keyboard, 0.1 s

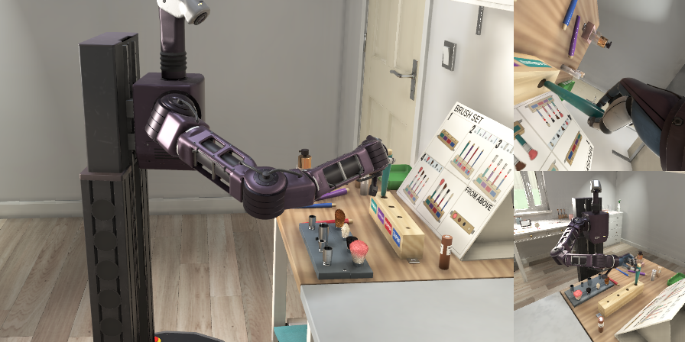R 328 473 1504, 76 27 59, -61 -2 80, 9, tips 14 25 104, 13 54 105, 5 38 53, -8 36 47, -18 35 43. Base. Camera 637, 0 32 95, 100 -1 0

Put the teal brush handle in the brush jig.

> f8 x9
